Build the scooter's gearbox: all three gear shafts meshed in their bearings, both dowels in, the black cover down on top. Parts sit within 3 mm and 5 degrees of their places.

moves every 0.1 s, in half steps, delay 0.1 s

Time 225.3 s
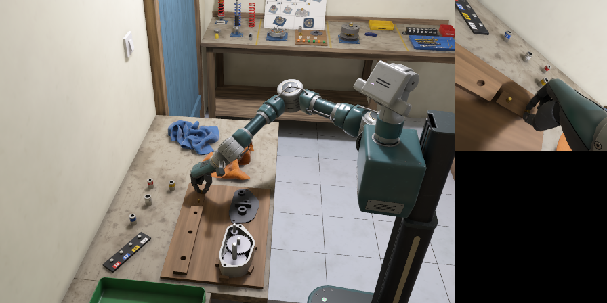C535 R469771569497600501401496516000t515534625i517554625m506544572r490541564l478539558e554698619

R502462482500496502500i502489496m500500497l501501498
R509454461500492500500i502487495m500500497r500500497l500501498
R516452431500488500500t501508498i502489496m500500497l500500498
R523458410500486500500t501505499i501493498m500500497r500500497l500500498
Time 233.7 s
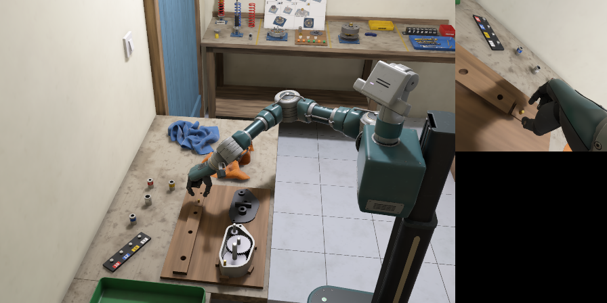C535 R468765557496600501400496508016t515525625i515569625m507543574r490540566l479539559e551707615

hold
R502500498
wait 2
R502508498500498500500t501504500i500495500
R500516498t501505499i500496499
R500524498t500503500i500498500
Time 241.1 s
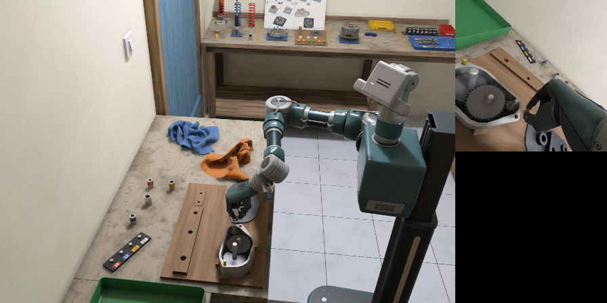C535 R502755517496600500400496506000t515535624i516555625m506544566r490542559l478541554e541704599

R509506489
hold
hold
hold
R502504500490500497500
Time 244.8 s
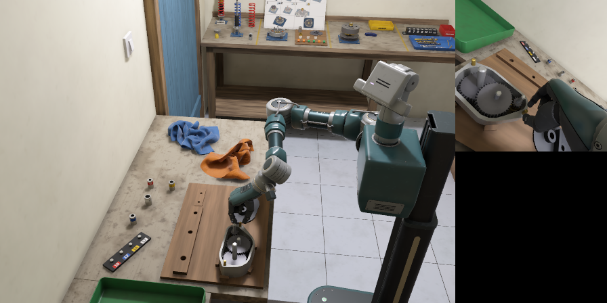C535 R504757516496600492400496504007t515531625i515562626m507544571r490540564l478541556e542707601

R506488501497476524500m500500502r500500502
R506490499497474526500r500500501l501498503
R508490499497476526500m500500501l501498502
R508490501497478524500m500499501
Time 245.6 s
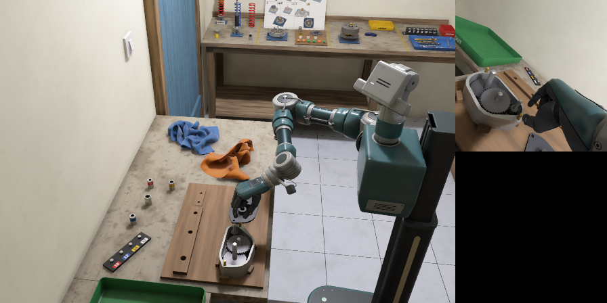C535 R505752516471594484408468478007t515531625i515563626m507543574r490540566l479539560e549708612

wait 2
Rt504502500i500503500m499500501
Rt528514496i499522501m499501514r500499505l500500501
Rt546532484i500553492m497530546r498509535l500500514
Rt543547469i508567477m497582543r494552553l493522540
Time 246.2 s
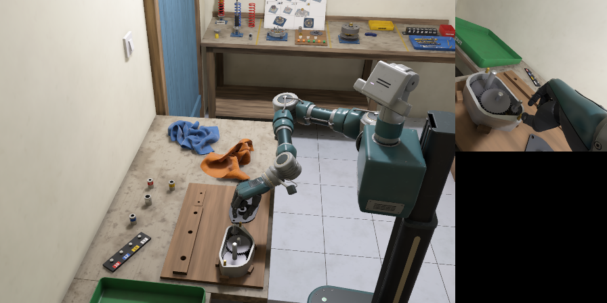C535 R505752516470594484408467478007t525534625i515570626m506543579r490540567l479539560e549708612

Rt518553458m497600512r492596528l481565536
Rt495542465i509526481m501572484r495586498l479575511
Rt488525480i505511490r499546482l485557485
Rt493509493i502502499m502505495
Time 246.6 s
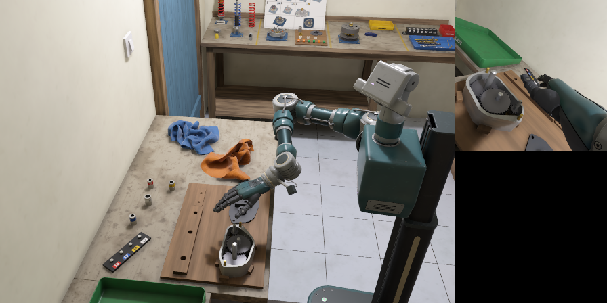C535 R505752516470594484408467478032t568587587i522635606m502634618r483613618l466583605e549708612

Rt498494505i495478518m500480512r501494504l499505495
Rt495479512i491445529m499433515r502455517l503479513
Rt484465512i492421521m501406482r505414496l513439511
Rt472457502i497437507m502426456r506418458l519427482
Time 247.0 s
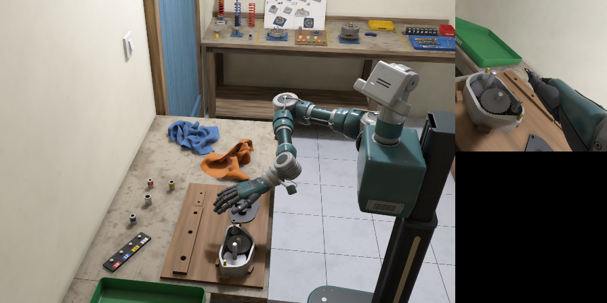C535 R505752516470594484408467478008t556594583i520616619m503617623r484622614l458614593e549708612

Rt471463493m503468458r506454451l515448460
Rt482477494m501493482l510482464
Rt492491497m500498493l503497484
Rt496496498i500498499m500500495r500500495l501500494
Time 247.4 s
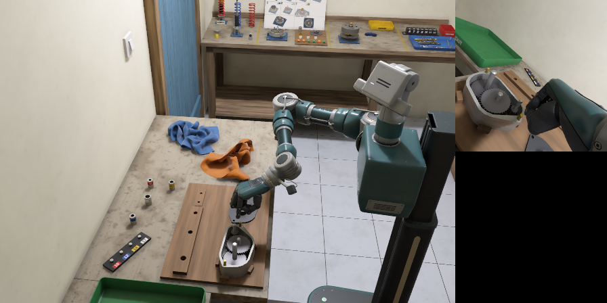C535 R505752516470594484408467478000t525548582i517555626m506544579r490540572l477539566e549708612

R502504498i500494498r500501495
R500512498l500500499
R500518496i501496499
R500518496
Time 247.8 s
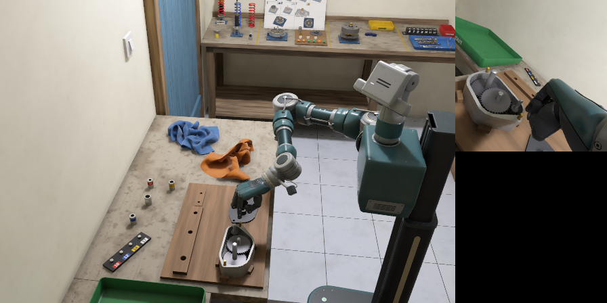C535 R505753516470594484408467478000t521544580i517549625m506544574r490540566l478539560e549709612

R502514496
R502510498
R502508498i500501500
R502514500
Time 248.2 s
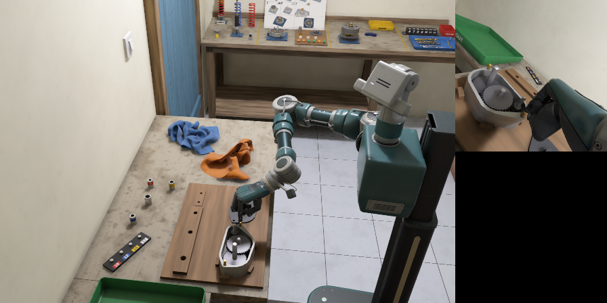C535 R505756516470594484408467478000t521544580i518547624m506544574r490540566l478539560e549711612

R502520500
R502528500i499503501
R502534500i499504502
R502534498
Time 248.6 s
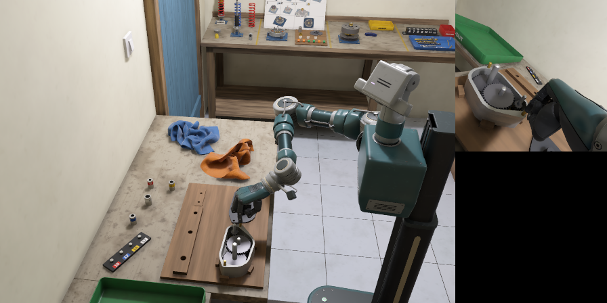C535 R505758516469594483409466478000t521544580i517548624m506544574r490540566l478539560e550712612

R502534498
Ri500499500
R502534500503500494500
Ri500497499
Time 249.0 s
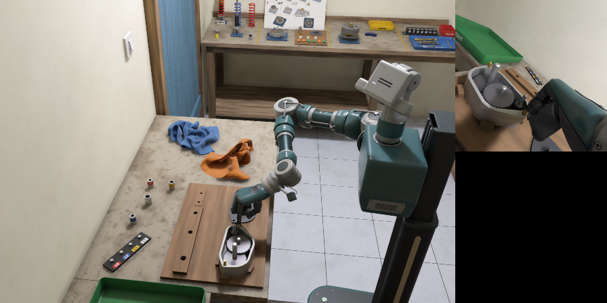C535 R505758516468593483409465478000t521544580i517551626m506544574r490540566l478539560e550713612

Ri501495498
R502534498
R504538498i501492497e493484495
R504542498i501494498e482450486
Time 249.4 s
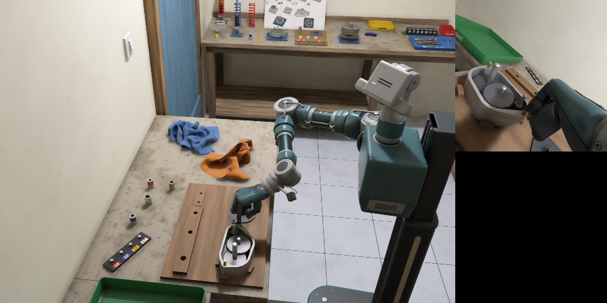C535 R505758516468593483409465478000t521544580i517550625m506544574r490540566l478539560e550713612

R506544499e476428479
R506544501i501494498e479434475
Re488464484
Ri501493497
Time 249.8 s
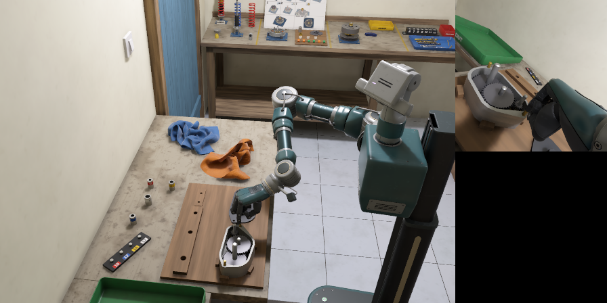C535 R505759516467593482409464478000t521544580i517549625m506544574r490540566l478539560e547699609

Ri501492497
R504540500
hold
R506530501i501493497
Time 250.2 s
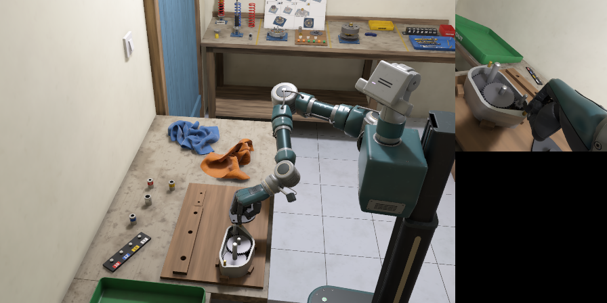C535 R505759516468593482409465478000t521544580i517547624m506544574r490540566l478539560e546696608

R506512501i502492497
R502486496i502491496
R501454490502498496500
R496430469500496500500i500495497
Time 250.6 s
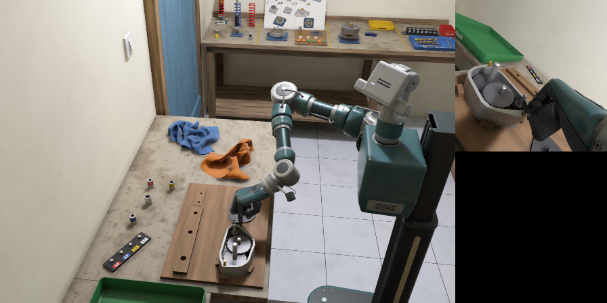C535 R505759516470594483408467478000t521544580i519545623m506544574r490540566l478539560e546694608

R489430444500494500500i499505503
R479450421500492500500i499507503e472462434
R473470404500492500500i499505502e465474419
R470490396500492500500i499503501
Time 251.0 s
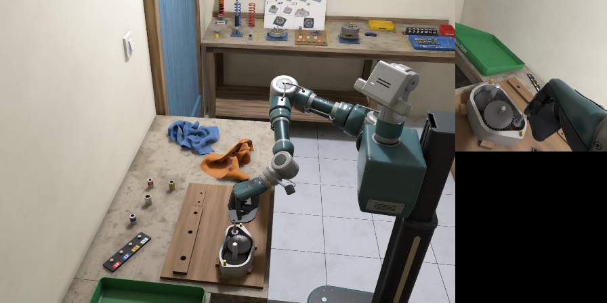C535 R502746507472594482409468474000t521544580i519543623m506544574r490540566l478539560e543685601

R470504394500490500500
R472516400500492500500
R475524408500492500500
R480530427
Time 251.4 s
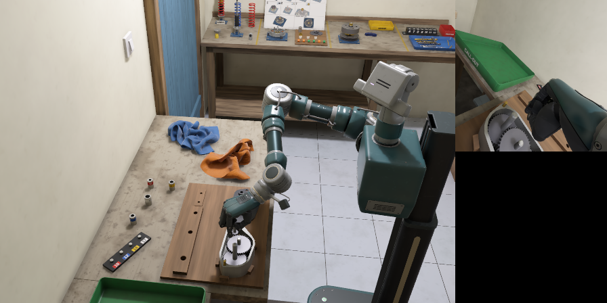C535 R496745489473594481410468469000t521544580i518546623m506544574r490540566l478539560e536685583

R488530452500496502500
R495522477
R499512492
hold
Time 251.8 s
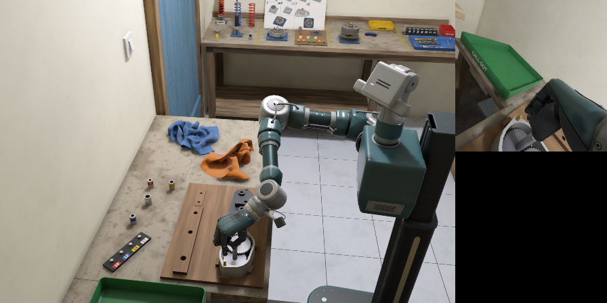C535 R492751475474594481412468466000t521544580i518546623m506544574r490540566l478539560e534690573

hold
hold
R502508500
R502516502
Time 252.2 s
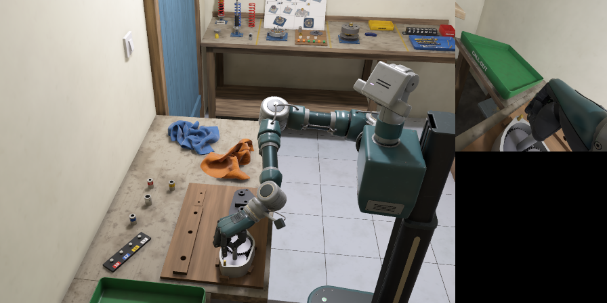C535 R492752475473594480412468466000t521544580i518546623m506544574r490540566l478539560e534691573

R502520502
R502518500
R502512498
R502508498
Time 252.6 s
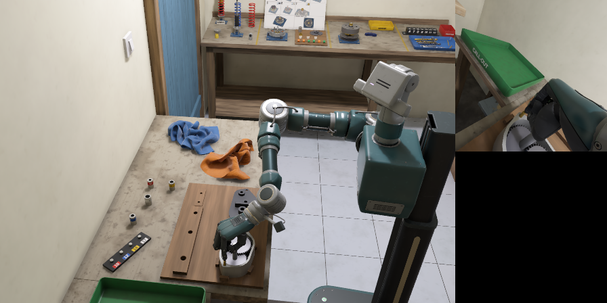C535 R492756476473594480412468466000t521544580i518546623m506544574r490540566l478539560e533693573

R502510498
R502518498e499528506
R502526498i500501501e499542508
R502532500
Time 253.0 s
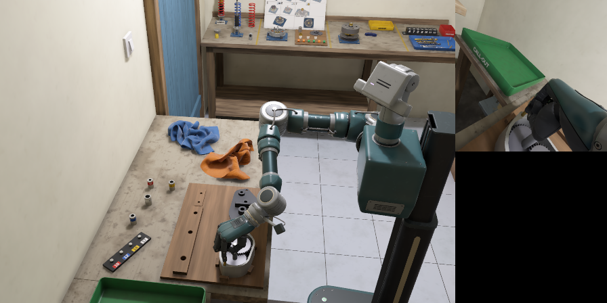C535 R492757475473594480412467466000t521544580i518547624m506544574r490540566l478539560e533695573

R502536502
R502536502
Ri499502501
R500536502i499503501
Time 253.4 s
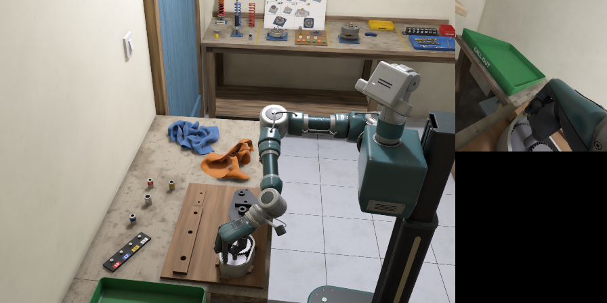C535 R493758475472594479412466466000t521544580i518546624m506544574r490540566l478539560e533699573

hold
hold
Ri499503501
R500534502
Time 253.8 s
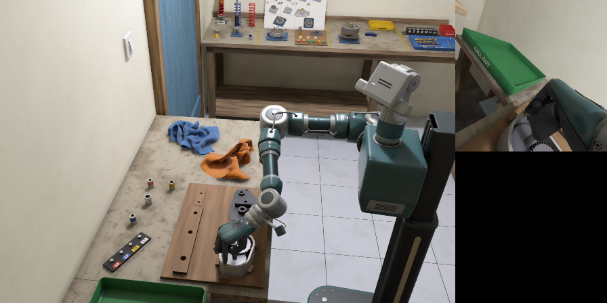C535 R493759475472594479412466466000t521544580i517547624m506544574r490540566l478539560e533700573

R502538502i499503501
R502542502
R502542502i499503501
R500544502i499503501
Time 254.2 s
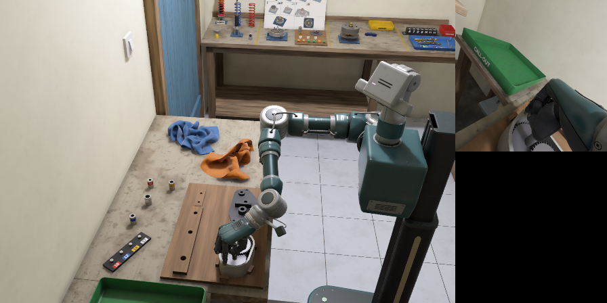C535 R493759475472594479412466466000t521544580i517548625m506544574r490540566l478539560e533700573

hold
hold
R500522502
R500500502
R497468508501502494500
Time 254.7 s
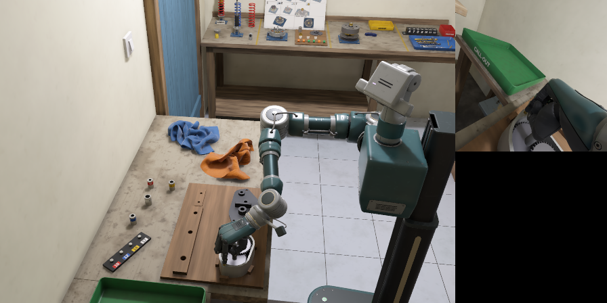C535 R493759475471593479412466466000t521544580i517549625m506544574r490540566l478539560e533700573

R502436520499506494500e505464527
R510426550495510493500i500499500e511458556
R519440575493510491500i500498499e519468579
R520466599493514489500i500498499e527478596
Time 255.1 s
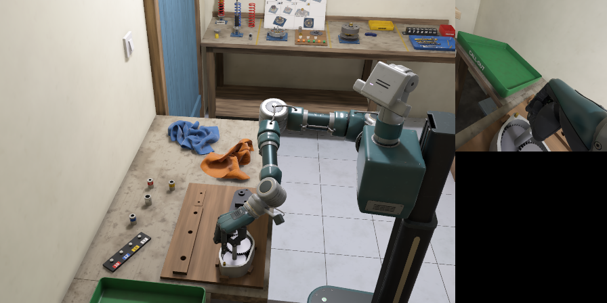C535 R492751478475595479410469469000t521544580i517551625m506544574r490540566l478539560e534693579

R521482609491516487500i500499500
R523502613492518485500i500498500
R521510613490518485500i500499500
R521518611490518483500
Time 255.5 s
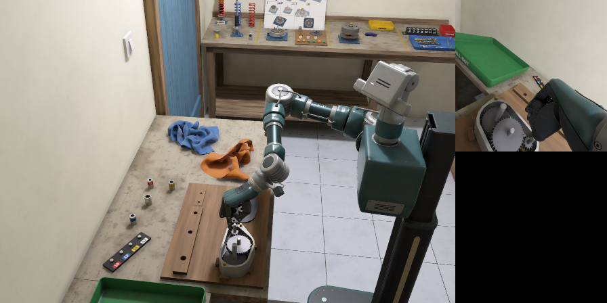C535 R497745501481595475405476481000t521544580i517548625m506544574r490540566l478539560e541691599

R521522611488520482500
R523528611490520483500i500501500
R523532610490520483500
R521536607492516485500e580512576
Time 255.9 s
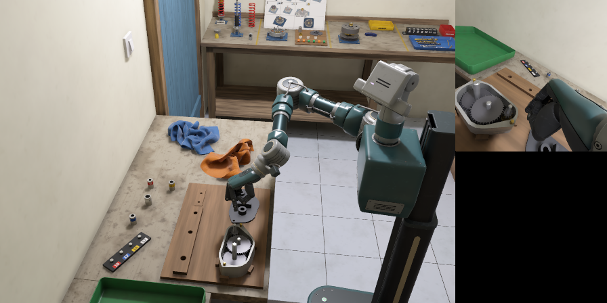C535 R502749524488595470401486496000t521544580i517547624m506544574r490540566l478539560e554694619

R522540605491514487500i500502501
R520540599493514489500i500502501
R520542587493512489500
R513538564497508492500
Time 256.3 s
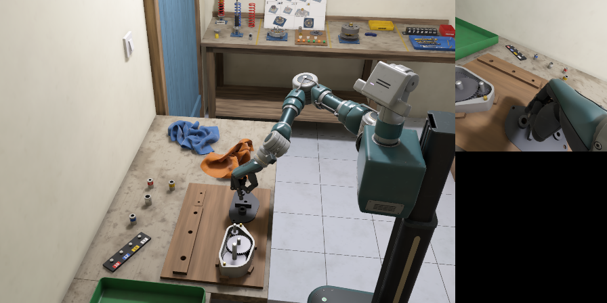C535 R507757545493593464400496508000t521544580i518547624m506544574r490540566l478539560e571698634

R507532539499504494500
R504518517500502498500
hold
hold
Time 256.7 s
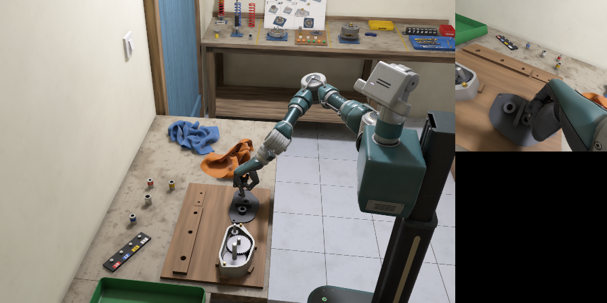C535 R509763555496593463401501512000t521544580i518548624m506544574r490540566l478539560e579700638

hold
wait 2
Rt500500502i499503501
Rt499499516i497517504
Rt497482537i497533504
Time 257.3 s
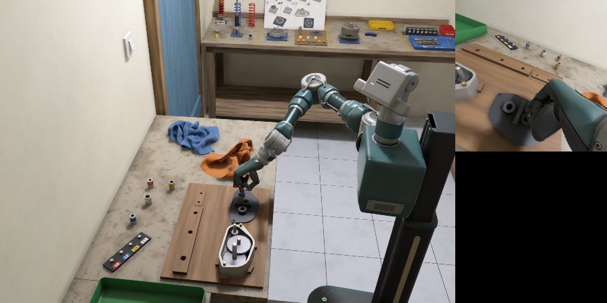C535 R509763555496593463401500512000t521544582i517550625m506544574r490540566l478539560e579700638

Rt495454540i499543501l501500500
Rt496450524i500539496
Ri501522496
Rt499483498i500512497
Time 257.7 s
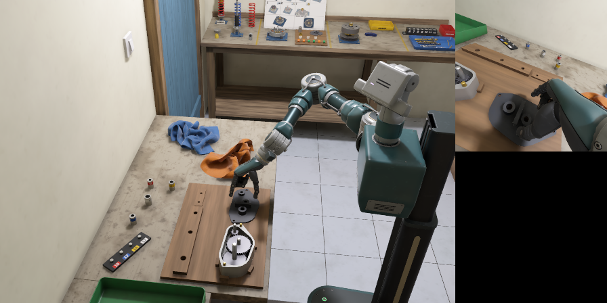C535 R509763555496593463401500512049t516505625i515593627m506544574r490540566l478539560e579700638

hold
Ri500503499
hold
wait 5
R501510492t500508502i500491502
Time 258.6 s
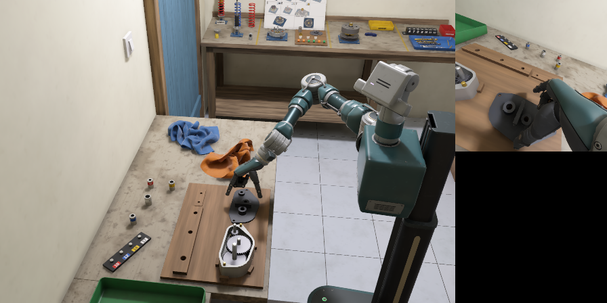C535 R509763555496593463401500512072t515488623i515605624m506544574r490540566l478539560e579701638

R500518484t500512502i500490502
R498526480t500514501i500492501
R498526482t500504500i500495500
R500524486t500502500i500496500
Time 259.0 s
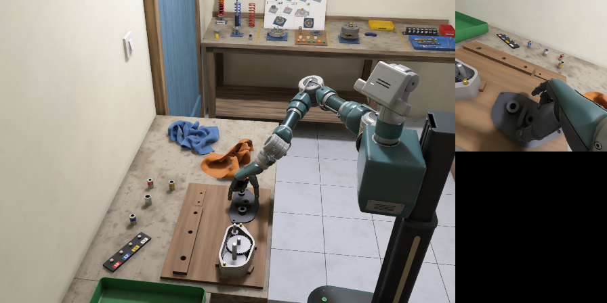C535 R508767552496593463401500512053t515501625i515595626m506544574r490540566l478539560e577703637

R501518488t500503500i500496500e489504493
R501512492t500503500i500496500e493500495
R501506494t500502500i500496500
Rt500503500i500496500
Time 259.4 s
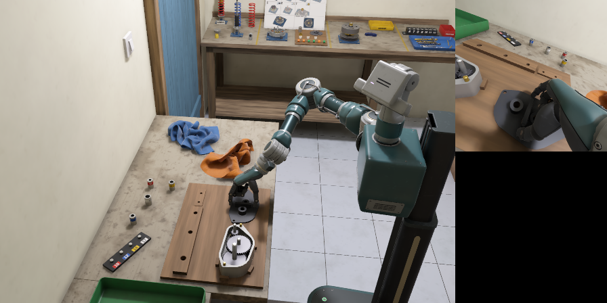C535 R508770551496593463401500512048t515503625i515590626m506544574r490540566l478539560e574704635

Ri500496500
Ri500496500
Rt500502500i500496500
Rt500502500i500495500
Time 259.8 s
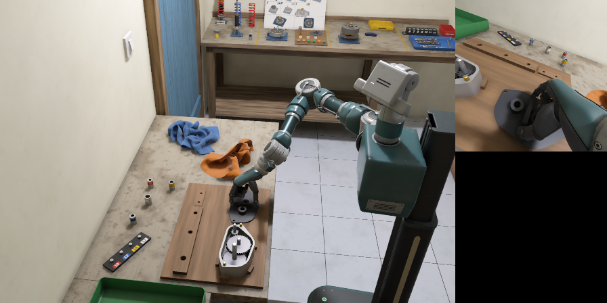C535 R508771550496593463401500512043t515506625i515585626m506544574r490540566l478539560e574705635

Rt500503500i500495500
Ri499500500
Rt500502500
Rt500499500i500499500
Rt501517498i502480497m500500498r500500499l501500498
Rt502536493i504463490m500500497r500500497l501500497
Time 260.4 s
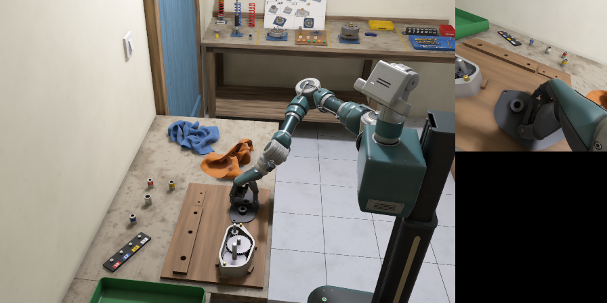C535 R508771550496593463401500512039t515508625i515581626m506544574r490540566l478539560e574705635

Rt504549485i506453482m500500497
Rm500500497r500500497l501500497
Rt504550483i507452480m500500497r500500497
Rm500500497l500500498
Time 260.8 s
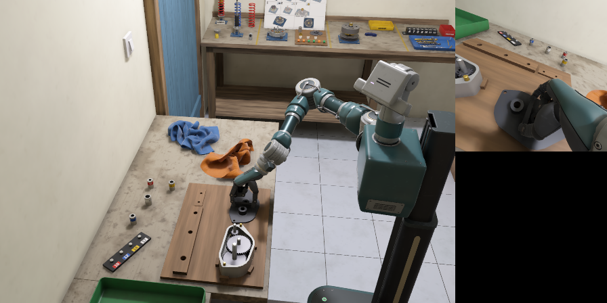C535 R508771550496593463401500512035t515512625i515579625m506544571r491540563l479539557e574705635

Rt504547484m500500497r500500497l500500498
Ri506448479m500500497l500500498
Ri507448479m500500497r499500497l500501498
hold
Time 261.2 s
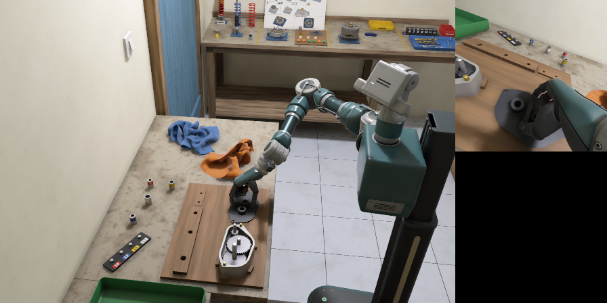C535 R508771550496593463401500512034t515514624i516582625m506544566r491540559l479539553e574705635

Rm500501497r500501498l500501499
hold
hold
Rt504544485r499501499l500501499
R502496498
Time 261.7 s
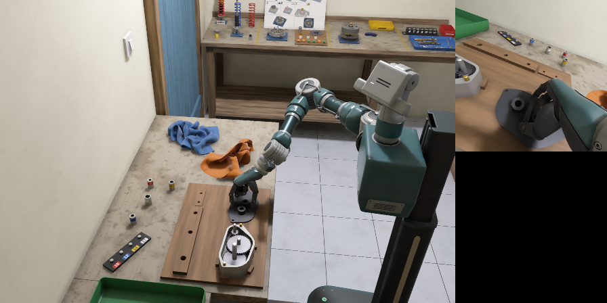C535 R508771550496593463401500512034t515514624i514582624m506545563r490541556l478541552e574705635

hold
Rr500502499l500501499
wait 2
R500478496
R501458494
R498434480
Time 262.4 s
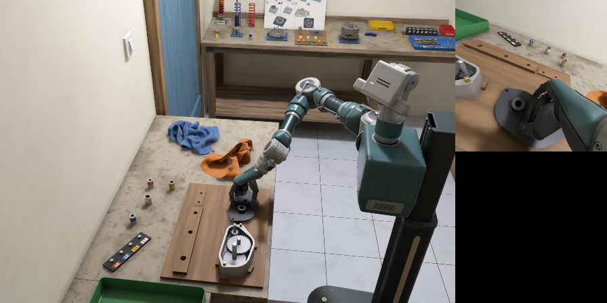C535 R508770550496593463401500512034t515514624i514582624m506545563r490543555l478542550e574704635

R498420464
R493414437
R492422418500502500500
R489436402e423464434
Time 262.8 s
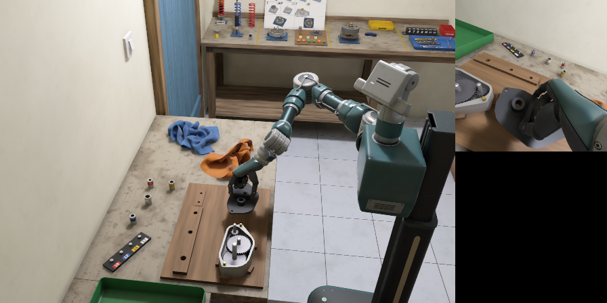C535 R507755544496593463401500512034t515514624i514582624m506545563r490543555l478542550e569697633

R490448394e421462422
R489458390e422470412
R489466388
R489476386
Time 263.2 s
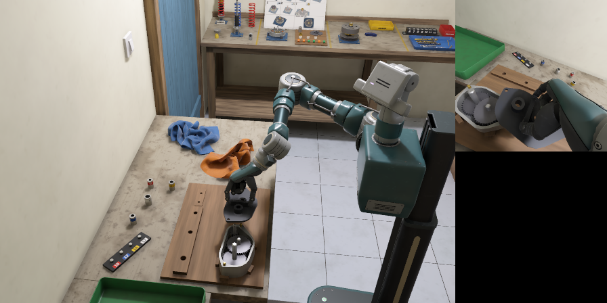C535 R505744524495593463401500513034t515514624i514582624m506545563r490543555l478542550e553690618

R489484388
R490492396
R493500410
R496508435t503544485
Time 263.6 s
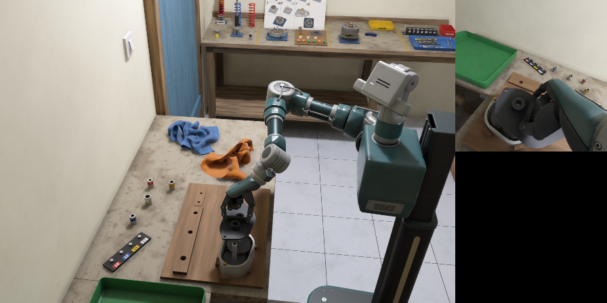C535 R502741499496593463401500513034t515514624i514582624m506545563r490543555l478542550e541688598

R499512460
R500510482
hold
hold
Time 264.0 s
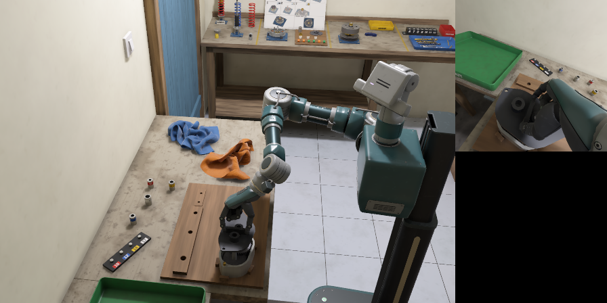C535 R501743492496593463401500513034t515514624i514582624m506545563r490543555l478542550e537690589

R502496498
hold
R502500496504502498500
R503504494512502497500
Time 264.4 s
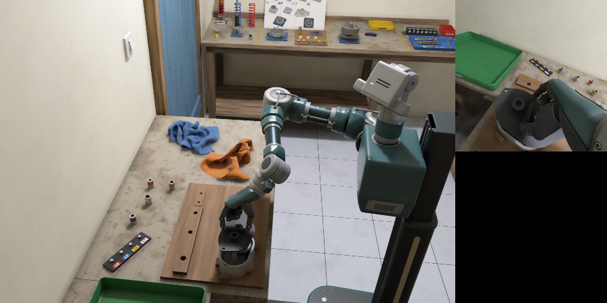C535 R501743492495593463401500513034t514514624i514582624m506545563r490543555l478542550e537690589

R503506494514500498500
R503506494
R502508498
R502508500
